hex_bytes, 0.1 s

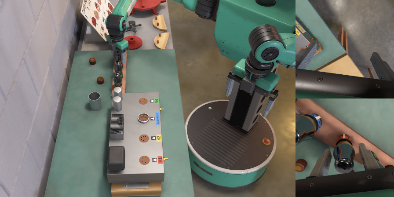R -151 1014 1222, 0 100 0, 73 0 -69, 56. L 284 671 612, 0 100 0, 75 0 -67, 110. Base. Camera 1094, 0 73 68, 100 1 0

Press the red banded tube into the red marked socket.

7FD7FF808800800800DAF800800800800800800000800800800
